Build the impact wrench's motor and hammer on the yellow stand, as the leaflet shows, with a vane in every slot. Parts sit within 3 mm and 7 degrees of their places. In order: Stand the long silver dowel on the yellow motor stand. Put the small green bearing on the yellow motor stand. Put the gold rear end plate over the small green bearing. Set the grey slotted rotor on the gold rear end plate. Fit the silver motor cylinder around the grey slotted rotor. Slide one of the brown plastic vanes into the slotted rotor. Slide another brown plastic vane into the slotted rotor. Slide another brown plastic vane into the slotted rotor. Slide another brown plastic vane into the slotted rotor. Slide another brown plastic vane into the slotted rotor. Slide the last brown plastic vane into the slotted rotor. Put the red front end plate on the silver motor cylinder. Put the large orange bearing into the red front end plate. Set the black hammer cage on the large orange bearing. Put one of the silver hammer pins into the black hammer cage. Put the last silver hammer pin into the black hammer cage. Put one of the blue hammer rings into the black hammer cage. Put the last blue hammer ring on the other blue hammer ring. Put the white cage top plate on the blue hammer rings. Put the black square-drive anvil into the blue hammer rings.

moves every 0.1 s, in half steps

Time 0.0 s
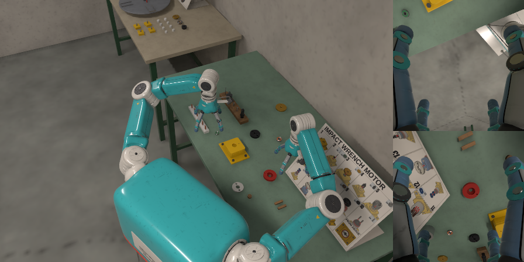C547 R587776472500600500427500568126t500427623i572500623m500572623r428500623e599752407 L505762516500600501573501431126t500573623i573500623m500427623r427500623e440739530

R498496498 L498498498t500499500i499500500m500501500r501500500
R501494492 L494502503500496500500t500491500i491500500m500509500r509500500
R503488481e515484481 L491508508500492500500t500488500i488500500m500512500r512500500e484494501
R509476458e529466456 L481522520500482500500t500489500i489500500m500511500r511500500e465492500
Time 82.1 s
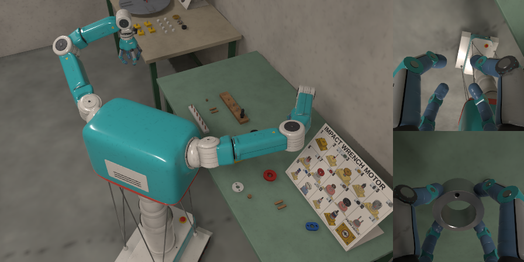C547 R608804545500600500427500568054t500467623i533500623m500534623r466500623e583744478 L413748605500600500587500550043t500528623i528500623m500472623r471500623e348720588

R399464481500424500500
R387464479500414500500
R383464480500412500500
R383464482500412500500
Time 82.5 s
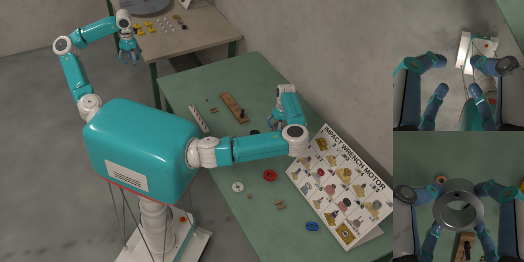C547 R585797540501600500401501512054t500467623i533500623m500534623r466500623e583740468 L413748605500600500587500550043t500528623i528500623m500472623r471500623e348720588

R381462482500410500500e497478482
R383462480498410502500e497478492
R381462480498410502500e497482505
R385466481500414500500
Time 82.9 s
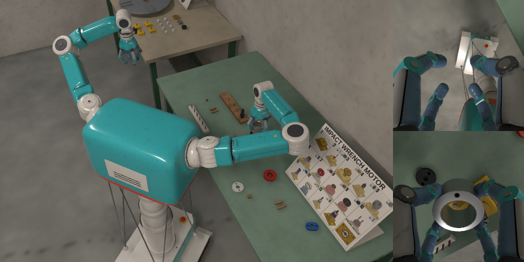C547 R559791536500600500415501447054t500467623i533500623m500534623r466500623e583736466 L413748605500600500587500550043t500528623i528500623m500472623r471500623e348720588

R394468484500420500500
R408472485498430500500
R425478487498444502500
R441494488500456502500
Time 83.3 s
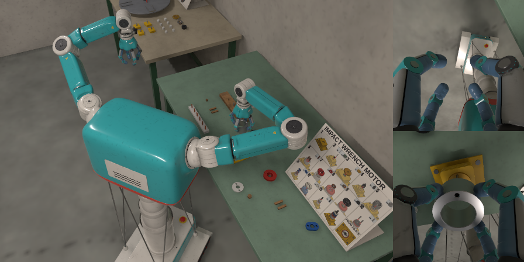C547 R541787532500600500449500414054t500467623i533500623m500534623r466500623e582735472 L413748605500600500587500550043t500528623i528500623m500472623r471500623e348720588

R456516491500468500500
R473526495500480500500
R487522498500490500500
R496512499
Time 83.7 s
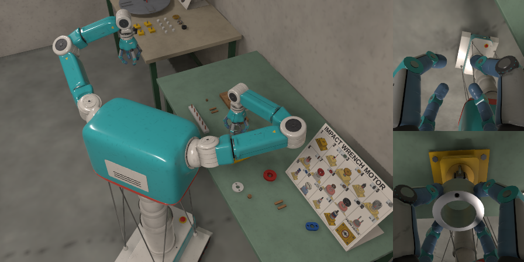C547 R536792532501600500461500408054t500467623i533500623m500534623r466500623e582737475 L413748605500600500587500550043t500528623i528500623m500472623r471500623e347720588

R498502498
hold
R500494498
hold
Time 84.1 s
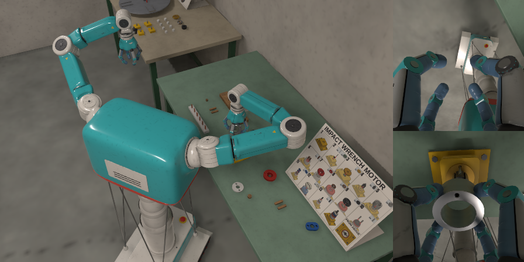C547 R536793531500600500461500408054t500467623i533500623m500534623r466500623e582738475 L413748605500600500587500550043t500528623i528500623m500472623r471500623e347720588

hold
hold
R500494498
hold
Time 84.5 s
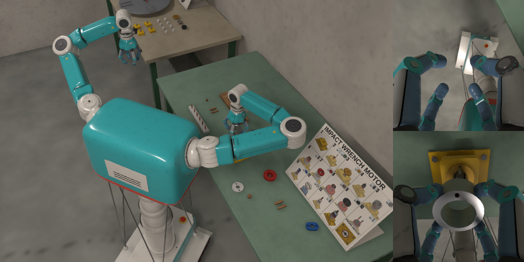C547 R537793531500600500461500408054t500467623i533500623m500534623r466500623e582738475 L413748605500600500587500550043t500528623i528500623m500472623r471500623e347720588

hold
R499502496
R501508496500502500500
R503512495
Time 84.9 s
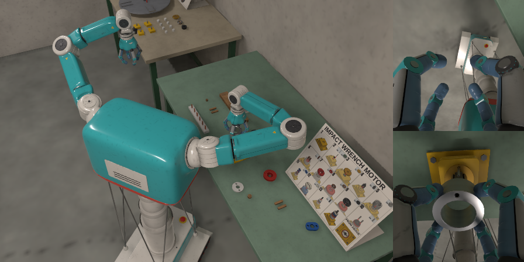C547 R537795531500600500460500408054t500467623i533500623m500534623r466500623e583738475 L413748605500600500587500550043t500528623i528500623m500472623r471500623e347720588

R504514497500502500500
R502514498
R500514498
R498510498e500502502
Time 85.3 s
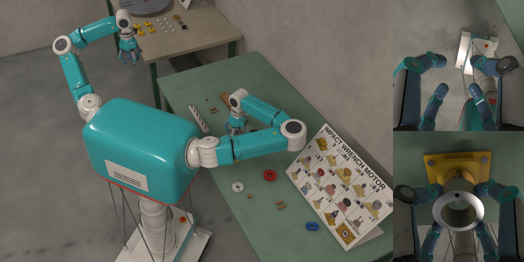C547 R537799531500600500460500408054t500467623i533500623m500534623r466500623e583740475 L413748605500600500587500550043t500528623i528500623m500472623r471500623e347720588

R498504498e500496500
R500504498
R500510498
R500508498
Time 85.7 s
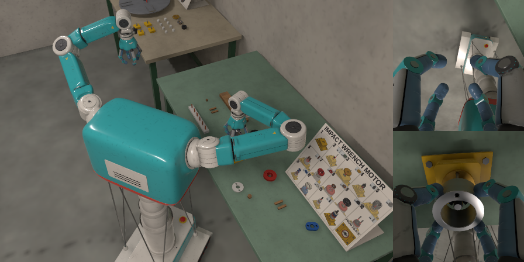C547 R537802531500600500460500408054t500467623i533500623m500534623r466500623e583741475 L413748605500600500587500550043t500528623i528500623m500472623r471500623e348720588

R500506498
R498510498
R498520498
R498526498
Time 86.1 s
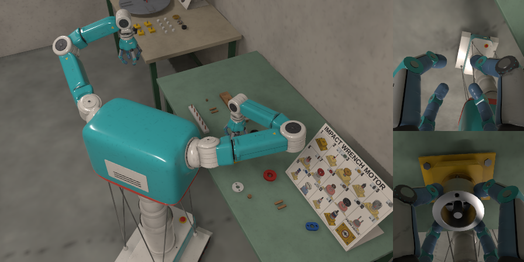C547 R537807531500600500460500408054t500467623i533500623m500534623r466500623e583743475 L413748605500600500587500550043t500528623i528500623m500472623r471500623e348720588

R498524498
R498518498
R500510498
R500502498
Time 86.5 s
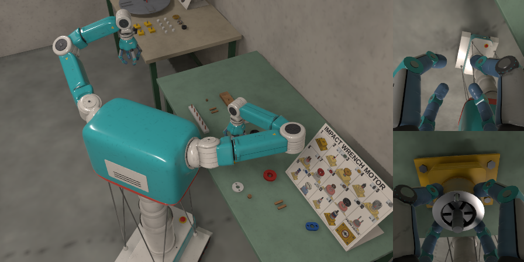C547 R537811531500600500460500408054t500467623i533500623m500534623r466500623e583746476 L413748605500600500587500550043t500528623i528500623m500472623r471500623e348720588

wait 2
R500500498t500517494i480500494m499477492r520500494
Rt500509499i491500498m499482496r510500499
Rt500493504i515500504m500502504r486500504
Rt500473504i547500496m500523504r454500496
Rt500463500i558500488m500533501r443500487
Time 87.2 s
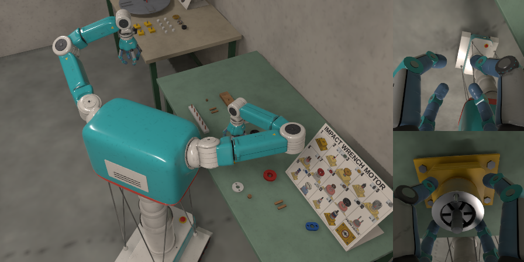C547 R537811531500600500460500408080t500451627i559500626m500544627r441500626e583746476 L413748605500600500587500550043t500528623i528500623m500472623r471500623e348720588

Rt500471497i543500487m500534497r457500487
Rt500484496r479500489
Rt500494498i509500493r490500492
Rt500497499i508500494r493500494
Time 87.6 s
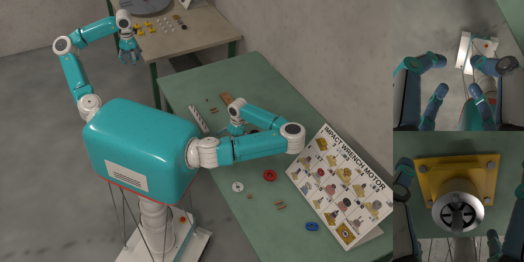C547 R537811531500600500460500408126t500428624i591500613m500571624r409500612e583746476 L413748605500600500587500550043t500528623i528500623m500472623r471500623e348720588

hold
R498494500t500505500m500497500
R498482500t500512500m500489500
R500466498t500512500m500489500
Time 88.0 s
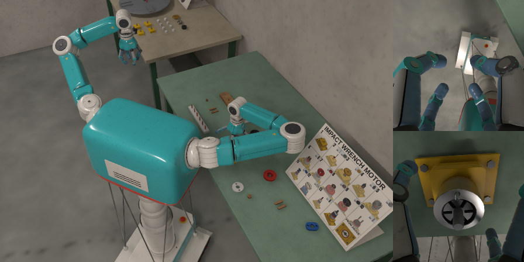C547 R537809531500600500460500408116t500435624i596500609m500565624r404500609e583745476 L413748605500600500587500550043t500528623i528500623m500472623r471500623e348720588

R500446498t500510499m500490499
R496432501500502500500t500507499m500490499
R488432510500508500500t500505500m500489500
R477442520500514500500t500505500m500488500
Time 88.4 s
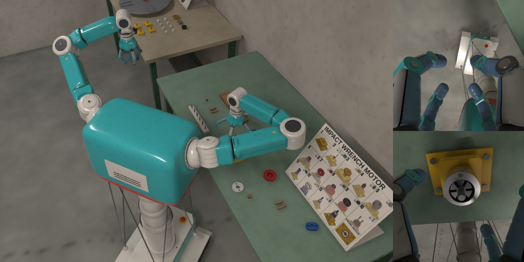C547 R535796532500600500456500410095t500444623i596500609m500553623r404500609e583740476 L413748605500600500587500550043t500528623i528500623m500472623r471500623e348720588

R465468534500520500500t500505500m500488500
R453492547500528500500t500507500m500488500e481498576
R438508563500538500500t500508500m500488500
R424516576500546500500t500508500m500488500
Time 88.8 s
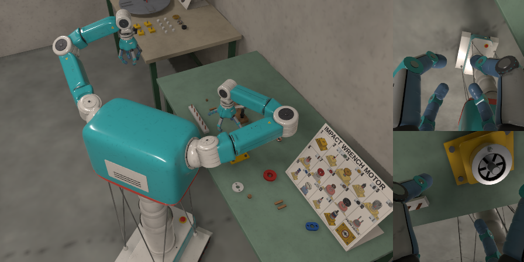C547 R524796544500600500436500423073t500453623i596500609m500539623r404500609e578739492 L413748605500600500587500550043t500528623i528500623m500472623r471500623e348720588

R419526581500550500500t500508500m500488500
R419532581502550500500t500508500m500488500
R427542571502544500500t500512500m500488500
R441550557502538500500t500512500m500487500
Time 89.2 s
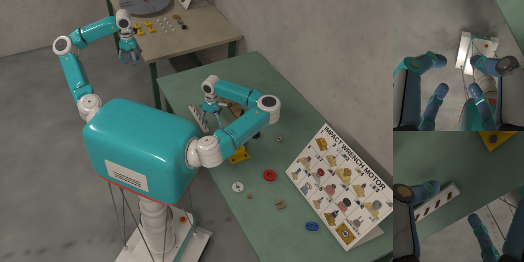C547 R509803559501600500416500446052t500462623i596500609m500527623r404500609e566745515 L413748605500600500587500550043t500528623i528500623m500472623r471500623e348720588

R460554539502526500500t500512500m500487500
R475554522500516502500t500512500m500488500
R490542510t500512500m500494499
R496526503502502500500t500512500m500495499
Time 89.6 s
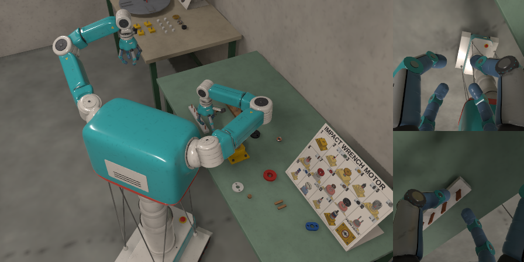C547 R503815565500600500409500459022t500479623i596500609m500514623r404500609e560753521 L413748605500600500587500550043t500528623i528500623m500472623r471500623e348720588

R498510498t500506500m500497499
Rt500507496i498500502m500486493r502500502
R500496498t500503500i500500499m500499500r499500500
Rt500506497i499500501m500493496r500500501
